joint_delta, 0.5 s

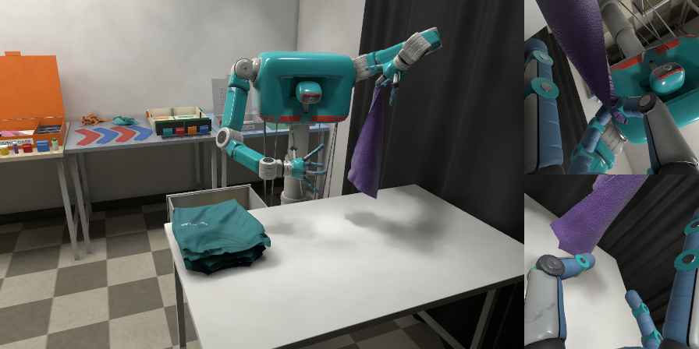R joints 21 17 -29 78 116 -58 -2, 433 -12 1063, 5 100 -1, 100 -5 0, 50, tips 0 -32 123, 93 0 111, 0 32 123, -96 0 109. L joints 109 56 -95 80 155 -108 167, 381 198 1372, -65 -21 -73, 44 -89 -14, 0, tips 0 7 120, 83 0 119, 0 -6 121, -85 0 117. Torso joints 656. Base. Camera 1773 -472 1615, -91 15 -39, 15 99 3

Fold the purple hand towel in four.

R430492482572480578489501t500500500i503500497m500501500r499500500 L492511495490527506528500t500483488i502500498m500527478r499500500 B500500500
